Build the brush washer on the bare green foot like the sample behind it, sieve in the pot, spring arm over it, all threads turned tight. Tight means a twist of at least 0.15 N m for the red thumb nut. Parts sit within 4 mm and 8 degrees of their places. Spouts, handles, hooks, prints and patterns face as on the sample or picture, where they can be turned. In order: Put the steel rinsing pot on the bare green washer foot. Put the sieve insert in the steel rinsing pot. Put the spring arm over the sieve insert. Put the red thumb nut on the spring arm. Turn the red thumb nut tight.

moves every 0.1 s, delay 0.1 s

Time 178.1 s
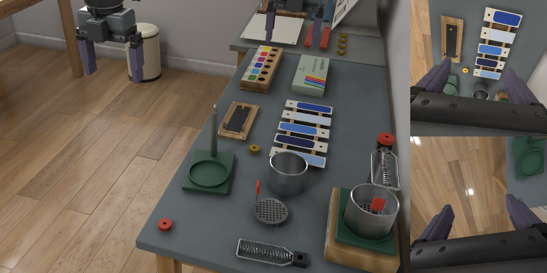C536 R452596428500600500595500468094e435552516 L548596471500600500595500468094e568552556

hold
B503503496
B511512485
B522523471
B532532459
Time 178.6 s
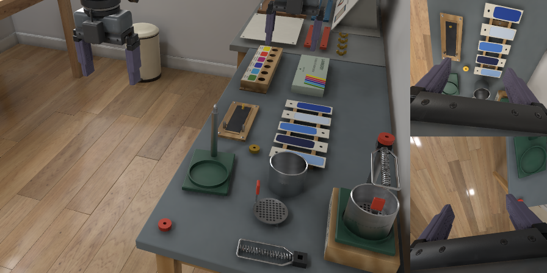C536 R450596426500600500594500465094e435552515 L548596466500600500594500465094e569552552

B538537452
B539538450
B536536452
B530531460
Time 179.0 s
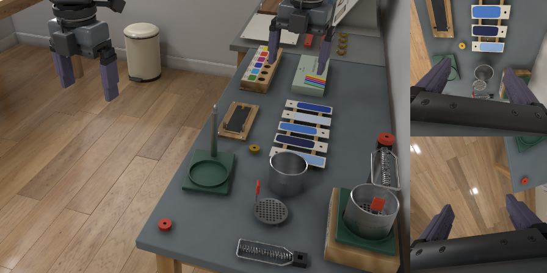C536 R443596412500600500588500453094e440552502 L545596440500600500588500453094e578552520

B522522471
B511511485
hold
hold
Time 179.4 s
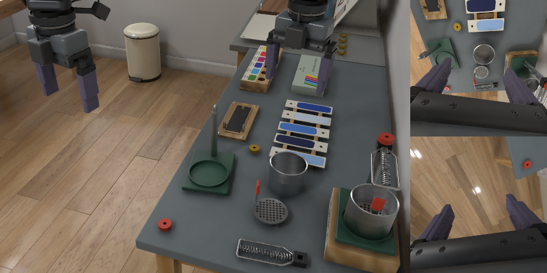C536 R436595403500600500583500445094e442552494 L541596421500600500583500445094e581552499

hold
hold
hold
hold
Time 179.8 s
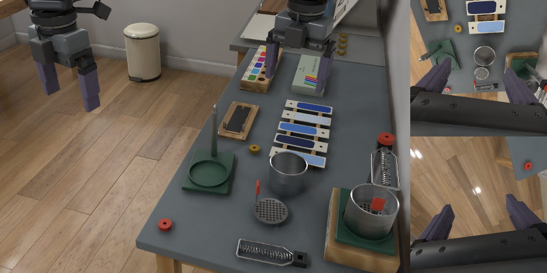C536 R437596404500600500584500445094e442552494 L541596423500600500584500445094e581552500

hold
Le487502509
Le475503517
Le471502517
Le471502515
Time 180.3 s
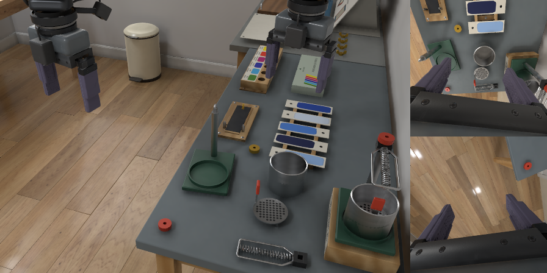C536 R437596404500600500584500445094e442552494 L541596423500600500584500445094e576552503

Le470502513
Le470501511
L500501499e472500508
L500509497500499500500e482501503
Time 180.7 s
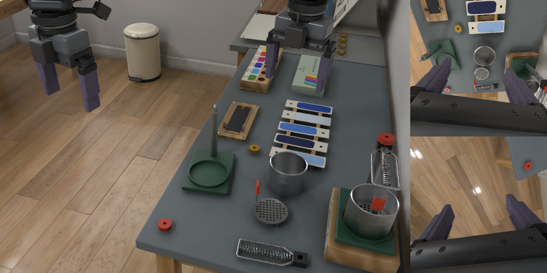C536 R437596404500600500584500445094e442552494 L541596423500600500584500445094e562553509

L501519494500497500500e492502498
L502530491500495500500e496504494
L502539488500492500500e495505491
L501545487500490500500e493507488
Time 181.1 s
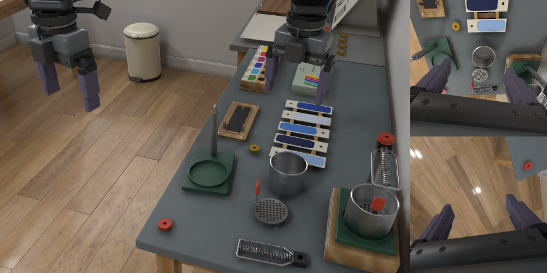C536 R437596404500600500584500445094e442552494 L541604420500600500586500449094e557554509

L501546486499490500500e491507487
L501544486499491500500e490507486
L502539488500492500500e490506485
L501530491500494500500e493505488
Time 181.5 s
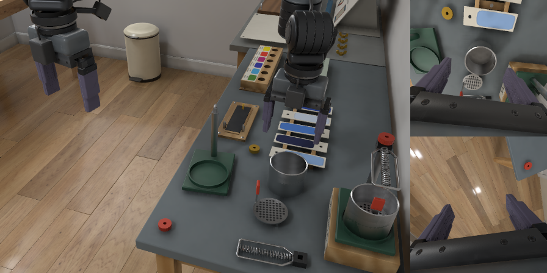C536 R437596404500600500584500445094e442552494 L542624414500600500593500462094e552557503

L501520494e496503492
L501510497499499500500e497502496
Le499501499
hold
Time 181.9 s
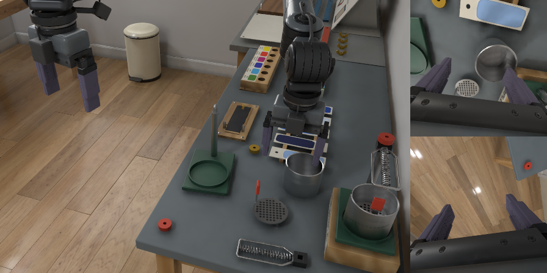C536 R437596404500600500584500445094e442552494 L542634411500600500595500468094e550559499

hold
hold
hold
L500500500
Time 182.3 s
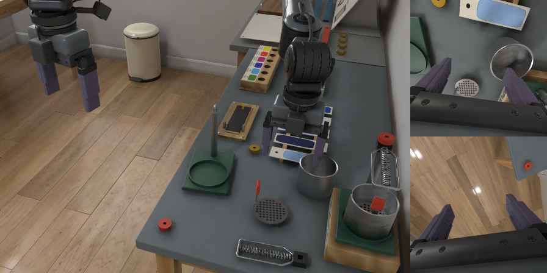C536 R437596404500600500584500445094e442552494 L542634411500600500595500468094e550559499

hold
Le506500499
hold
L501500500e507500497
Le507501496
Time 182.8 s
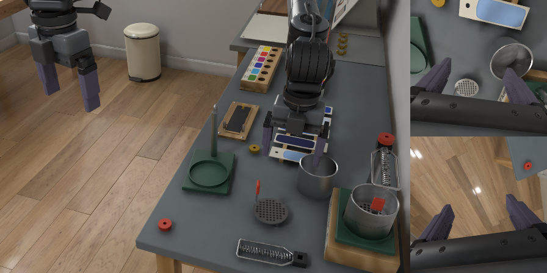C536 R437596404500600500584500445094e442552494 L542634411500600500595500468094e552559499

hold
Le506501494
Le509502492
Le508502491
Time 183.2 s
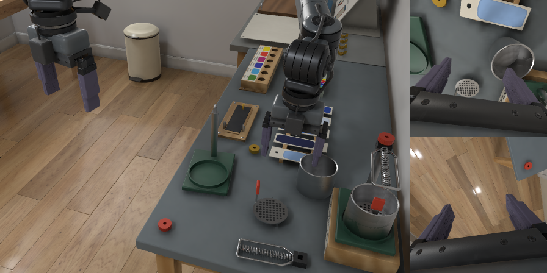C536 R436596404500600500584500445094e442552494 L542634411500600500595500468094e555559497

Le507502491
L505500500501498500500
L514499499501494500500
L521497498500489500500
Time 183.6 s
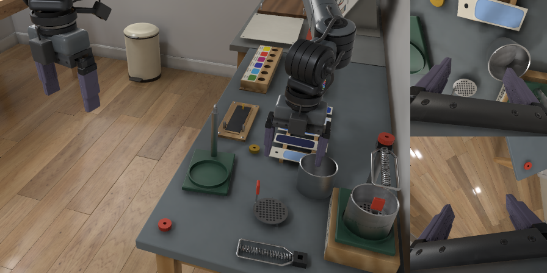C536 R437596404500600500584500445094e442552494 L544634411500600500595500470094e558560494

L529496498500485500500
L529499498500485500500
L521504499500489500500e501500497
L513505500500494499500e507500497
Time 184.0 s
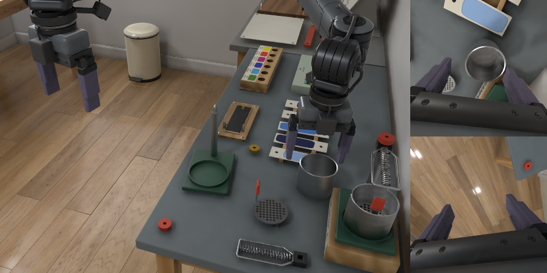C536 R436596404500600500584500445094e442552494 L555633410500600500600500490094e551561494

hold
L501500500500500500500
hold
L500500499
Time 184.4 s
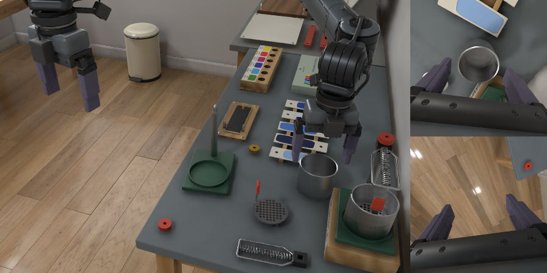C536 R436596404500600500584500445094e442552494 L558634410500600500600500494094e552561493

L500506499
L500514499
L500517500
L500516501
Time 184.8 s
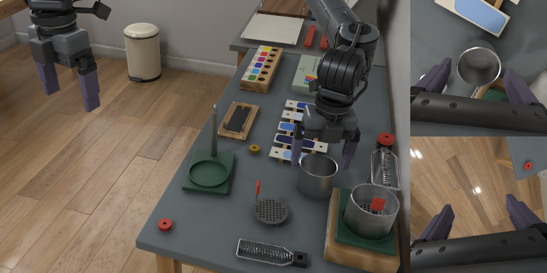C536 R437596404500600500584500445094e442552494 L558638409500600500600500494094e556561493

L500512501
L500508500
hold
L500501500
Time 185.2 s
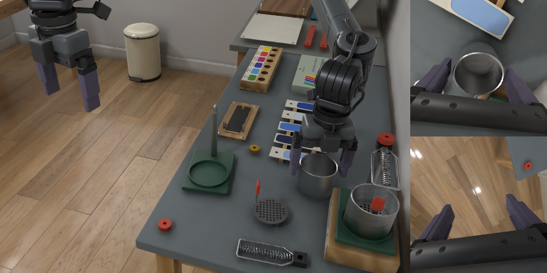C536 R437596404500600500584500445094e442552494 L558643409500600500600500494094e561560492

L500500500500500500460
L500500500500500500460
L500500500500500500460
hold
L500501500500500500460
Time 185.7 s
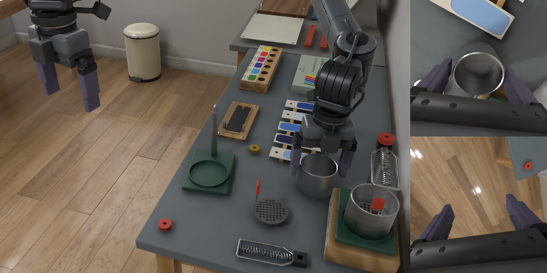C536 R437596404500600500584500445094e442552494 L558643409500600500600500494084e561560492

L500500500500500500460
L500500500500500500490
L500501500500500500490
L500500500500500500490
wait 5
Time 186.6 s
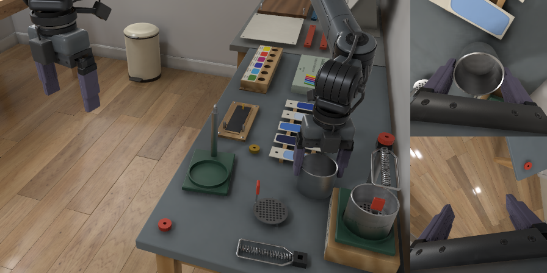C536 R437596404500600500584500445094e442552494 L558643409500600500600500494079e561560492

Le513498496
Le524497493
Le526497491
Le527496489
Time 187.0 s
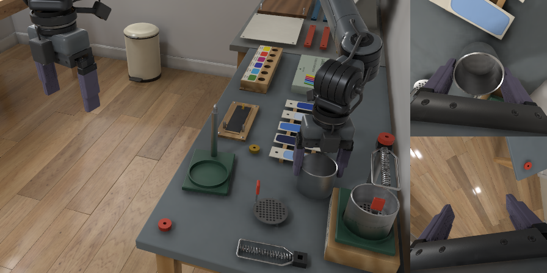C536 R437596404500600500584500445094e442552494 L558643409500600500600500494079e566560490

Le529494488
Le530492486
Le531491484
Le532489482
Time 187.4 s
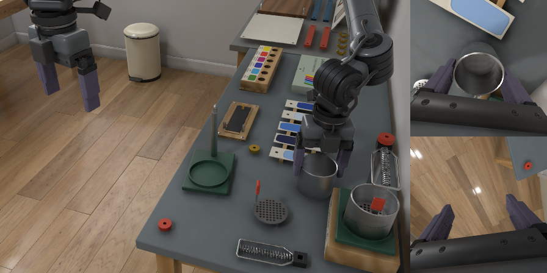C536 R437596404500600500584500445094e442552494 L558643409500600500600500494079e579557484

Le532487480
Le531485478
Le529484477
Le527483475
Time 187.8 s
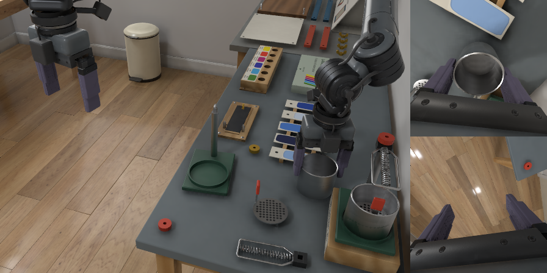C536 R437596404500600500584500445094e442552494 L558643409500600500600500494079e592551475

Le525481472
L499500500e523480471
Le520479470
Le517479469
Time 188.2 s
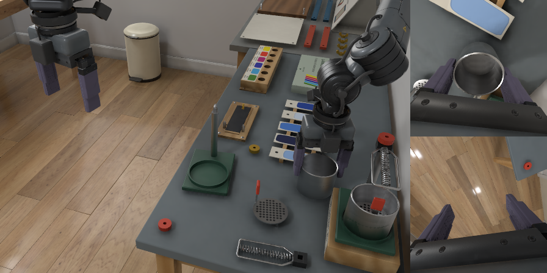C536 R437596404500600500584500445094e442552494 L558643409500600500600500494079e603543463

Le514479469
hold
hold
R501500500
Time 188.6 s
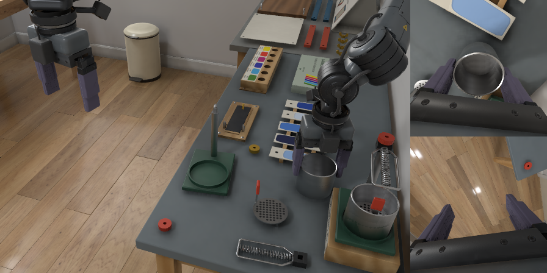C536 R436596404500600500584500445094e442552494 L557643410500600500600500494079e606539457

hold
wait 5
L500499499e470530544
Le453543562
L500502506501499500500e457531548
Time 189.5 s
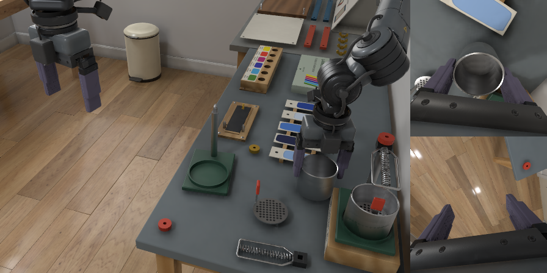C536 R437595404500600500584500445094e442551494 L557643408499600500600501494079e602544463

Le466518530
Le468515524
Le468513522
Le468511520
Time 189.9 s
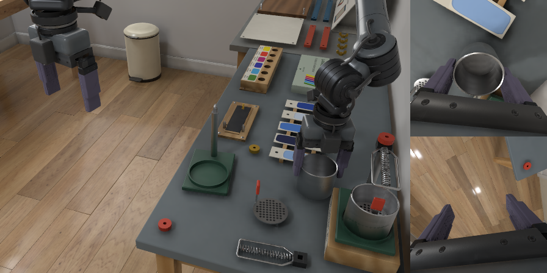C536 R437596404500600500584500445094e442551494 L557643409499600500600501494079e586554480

Le459512523
Le445515529
Le463507519
L502499500e485502509
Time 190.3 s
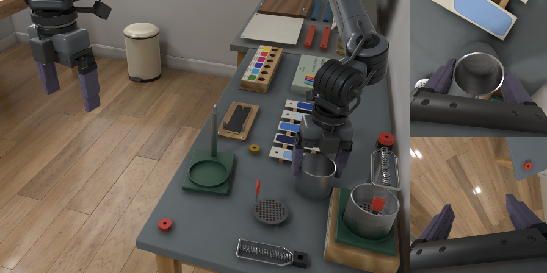C536 R437595404500600500584500445094e442551494 L557643409499600501600501494079e571559487

hold
hold
L499500500
hold
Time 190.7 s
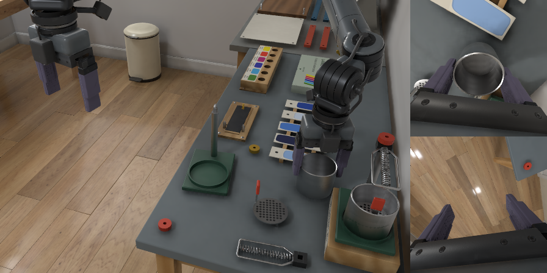C536 R437596404500600500584500445094e442551494 L557643410500600500600500494079e568559489

L500498500
L499492500
L495486501
L484486504500500499500
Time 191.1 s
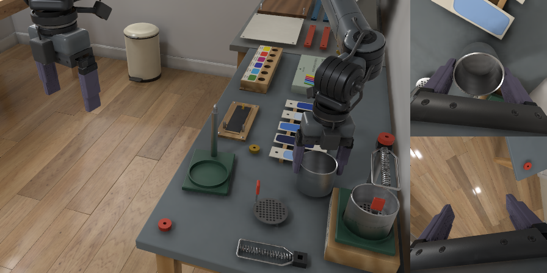C536 R437596404500600500584500445094e442551494 L557642409500600500600500494079e566559490

L470489507
L458493510
L451494511
L449495510
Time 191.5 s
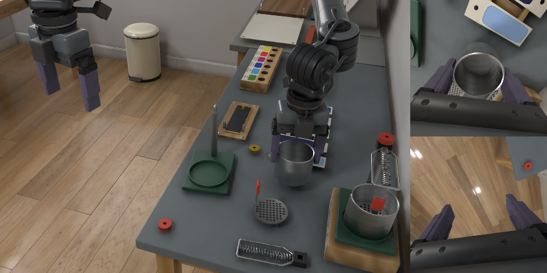C536 R437596404500600500584500445094e442551494 L542636413501600500600499494079e563559493

L448497508500501501500
L447498506
L447498504
L450498500
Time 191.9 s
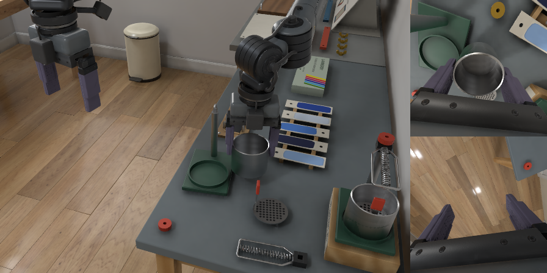C536 R437596404500600500584500445094e442551494 L519635417501600500600499493079e566560490

L455499496
L466499494
L478499494
L490499497
